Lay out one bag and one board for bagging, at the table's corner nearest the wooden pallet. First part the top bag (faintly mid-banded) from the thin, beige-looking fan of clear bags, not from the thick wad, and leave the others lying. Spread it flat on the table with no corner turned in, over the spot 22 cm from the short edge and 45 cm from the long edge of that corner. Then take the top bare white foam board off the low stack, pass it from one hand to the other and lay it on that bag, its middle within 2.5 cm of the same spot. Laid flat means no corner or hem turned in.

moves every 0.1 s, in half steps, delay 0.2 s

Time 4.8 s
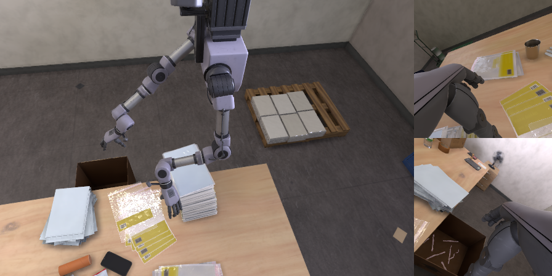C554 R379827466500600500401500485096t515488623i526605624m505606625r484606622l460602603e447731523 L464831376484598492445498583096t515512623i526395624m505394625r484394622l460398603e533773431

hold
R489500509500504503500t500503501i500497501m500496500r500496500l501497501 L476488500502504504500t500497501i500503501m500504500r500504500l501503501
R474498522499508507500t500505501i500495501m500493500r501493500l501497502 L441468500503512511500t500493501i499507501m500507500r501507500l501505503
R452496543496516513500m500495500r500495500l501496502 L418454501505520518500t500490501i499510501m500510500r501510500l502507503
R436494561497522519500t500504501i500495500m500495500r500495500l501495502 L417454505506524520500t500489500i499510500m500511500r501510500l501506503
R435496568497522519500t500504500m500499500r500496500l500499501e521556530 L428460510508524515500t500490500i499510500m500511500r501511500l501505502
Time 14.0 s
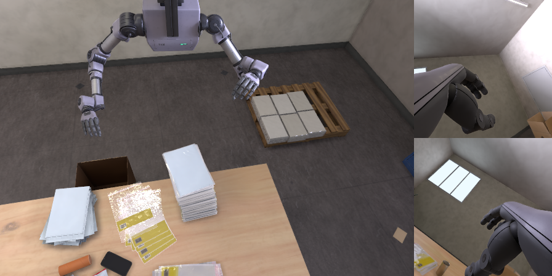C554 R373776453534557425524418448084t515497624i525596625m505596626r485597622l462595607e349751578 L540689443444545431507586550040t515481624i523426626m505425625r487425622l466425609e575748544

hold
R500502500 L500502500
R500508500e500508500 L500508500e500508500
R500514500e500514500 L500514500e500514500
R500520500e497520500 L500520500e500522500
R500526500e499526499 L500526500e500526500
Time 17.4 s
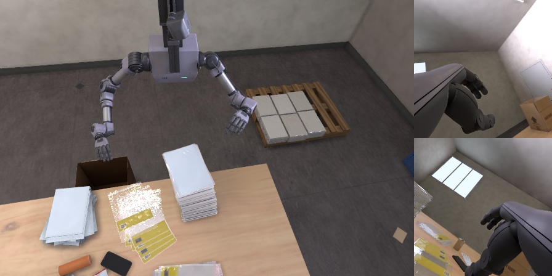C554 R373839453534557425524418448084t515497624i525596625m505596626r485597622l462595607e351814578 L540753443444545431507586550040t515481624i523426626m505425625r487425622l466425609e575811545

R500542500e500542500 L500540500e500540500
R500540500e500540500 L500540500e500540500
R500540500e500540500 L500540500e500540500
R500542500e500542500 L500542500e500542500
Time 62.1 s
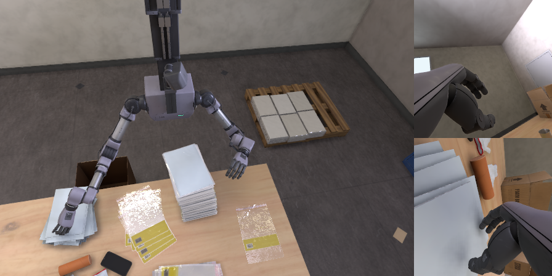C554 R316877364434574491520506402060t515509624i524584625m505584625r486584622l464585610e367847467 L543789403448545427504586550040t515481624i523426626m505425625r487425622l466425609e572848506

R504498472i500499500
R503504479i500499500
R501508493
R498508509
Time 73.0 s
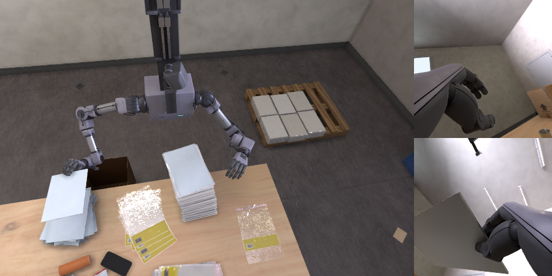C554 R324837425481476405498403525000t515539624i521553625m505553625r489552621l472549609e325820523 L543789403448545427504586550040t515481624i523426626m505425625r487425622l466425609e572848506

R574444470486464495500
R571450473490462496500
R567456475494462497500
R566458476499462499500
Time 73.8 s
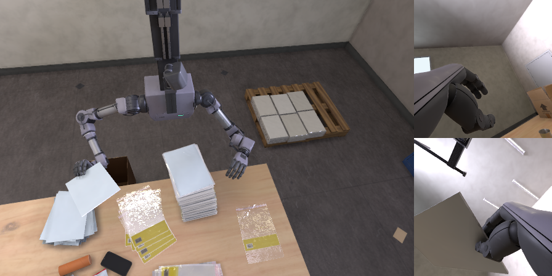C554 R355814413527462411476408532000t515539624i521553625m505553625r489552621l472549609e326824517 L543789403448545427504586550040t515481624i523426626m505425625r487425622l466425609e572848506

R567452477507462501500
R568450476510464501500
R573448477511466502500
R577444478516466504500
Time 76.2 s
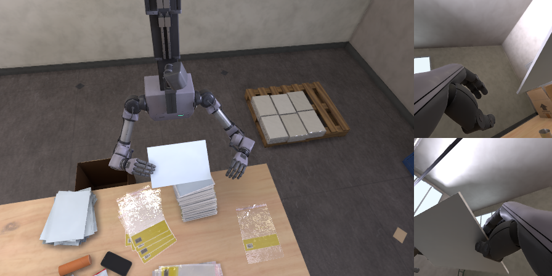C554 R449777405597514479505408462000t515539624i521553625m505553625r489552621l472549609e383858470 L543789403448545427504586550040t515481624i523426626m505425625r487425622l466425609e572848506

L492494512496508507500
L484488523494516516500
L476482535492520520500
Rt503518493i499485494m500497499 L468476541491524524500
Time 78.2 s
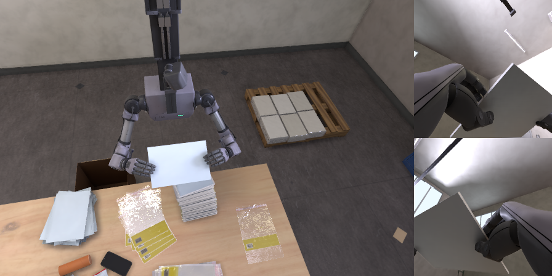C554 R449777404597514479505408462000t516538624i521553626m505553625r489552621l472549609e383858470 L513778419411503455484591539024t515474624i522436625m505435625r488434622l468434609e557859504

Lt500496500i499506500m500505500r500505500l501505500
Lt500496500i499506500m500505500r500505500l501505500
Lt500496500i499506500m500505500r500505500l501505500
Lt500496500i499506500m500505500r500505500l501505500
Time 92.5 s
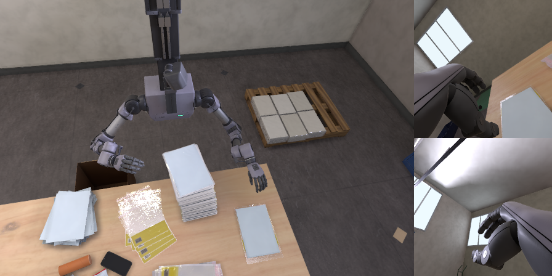C554 R434775408597514479505408462032t515524624i523571625m505570625r487570621l467571609e351843478 L590843413518582446474557578070t515496624i524411625m505411625r485410621l463411609e569858528

hold
hold
hold
hold
hold
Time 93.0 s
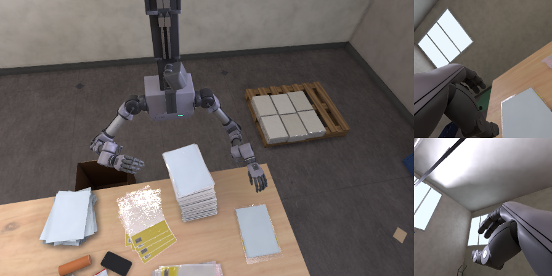C554 R434775408597514479505408462032t515524624i523571625m505570625r487570621l467571609e351843478 L590843413518582446474558578070t515496624i524411625m505411625r485410621l463411609e569858529

hold
hold
hold
hold
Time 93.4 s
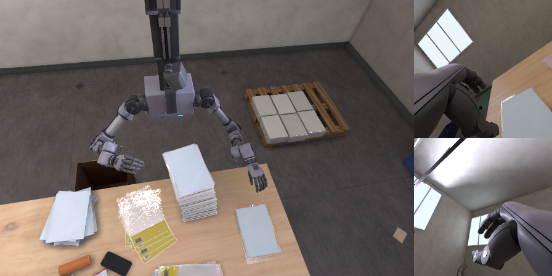C554 R434775408597514479505408462032t515524624i523571625m505570625r487570621l467571609e351843478 L590843413518582446474557578070t515496624i524411625m505411625r485410621l463411609e569858529

hold
hold
hold
hold
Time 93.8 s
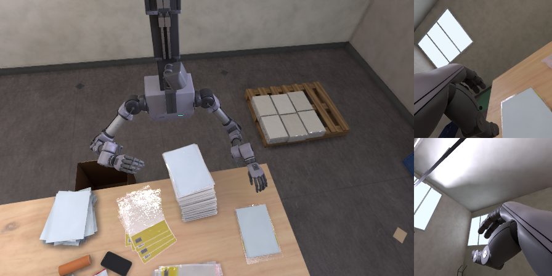C554 R434775408597514479505408462032t515524624i523571625m505570625r487570621l467571609e351843478 L590843413518582446474557578070t515496624i524411625m505411625r485410621l463411609e569858529

done
